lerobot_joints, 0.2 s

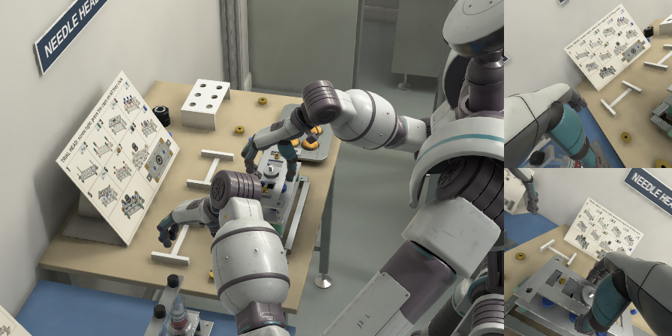R joints 24 31 -23 135 20 -96 35, 523 -143 148, 2 4 -100, 99 11 2, 75, tips 21 9 153, 30 104 155, 6 105 154. L joints 45 48 -43 127 33 -87 51, 588 174 164, 0 1 -100, -100 7 0, 119, tips 22 14 152, 30 -130 153, 6 -130 155. Torso joints 555. Base. Camera 41 1201 1349, 28 -72 -64, -94 -35 -3
{"right_j1.pos": 24.1, "right_j2.pos": 31.3, "right_j3.pos": -23.5, "right_j4.pos": 135.2, "right_j5.pos": 20.3, "right_j6.pos": -95.7, "right_j7.pos": 35.0, "right_grip.pos": 63, "right_thumb_x.pos": 21.2, "right_thumb_y.pos": 8.7, "right_thumb_z.pos": 153.3, "right_index_x.pos": 29.8, "right_index_y.pos": 103.8, "right_index_z.pos": 154.7, "right_middle_x.pos": 5.6, "right_middle_y.pos": 104.6, "right_middle_z.pos": 154.3, "left_j1.pos": 45.3, "left_j2.pos": 47.9, "left_j3.pos": -43.2, "left_j4.pos": 127.0, "left_j5.pos": 32.6, "left_j6.pos": -87.0, "left_j7.pos": 50.7, "left_grip.pos": 100, "left_thumb_x.pos": 22.0, "left_thumb_y.pos": 14.1, "left_thumb_z.pos": 151.8, "left_index_x.pos": 29.7, "left_index_y.pos": -130.1, "left_index_z.pos": 153.0, "left_middle_x.pos": 5.8, "left_middle_y.pos": -130.5, "left_middle_z.pos": 155.0, "t1.pos": 554.5, "forward.pos": 0.0, "left.pos": 0.0, "turn_left.pos": 0.0}

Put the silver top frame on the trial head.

{"right_j1.pos": 24.1, "right_j2.pos": 31.3, "right_j3.pos": -23.6, "right_j4.pos": 135.1, "right_j5.pos": 20.2, "right_j6.pos": -95.8, "right_j7.pos": 35.0, "right_grip.pos": 50, "right_thumb_x.pos": 22.2, "right_thumb_y.pos": 23.5, "right_thumb_z.pos": 153.4, "right_index_x.pos": 29.6, "right_index_y.pos": 93.8, "right_index_z.pos": 154.3, "right_middle_x.pos": 5.7, "right_middle_y.pos": 99.7, "right_middle_z.pos": 154.3, "left_j1.pos": 45.2, "left_j2.pos": 47.9, "left_j3.pos": -43.2, "left_j4.pos": 127.0, "left_j5.pos": 32.6, "left_j6.pos": -86.9, "left_j7.pos": 50.7, "left_grip.pos": 100, "left_thumb_x.pos": 22.0, "left_thumb_y.pos": 14.2, "left_thumb_z.pos": 151.9, "left_index_x.pos": 30.1, "left_index_y.pos": -130.0, "left_index_z.pos": 154.0, "left_middle_x.pos": 5.9, "left_middle_y.pos": -131.2, "left_middle_z.pos": 154.9, "t1.pos": 554.6, "forward.pos": 0.0, "left.pos": -0.1, "turn_left.pos": 0.0}
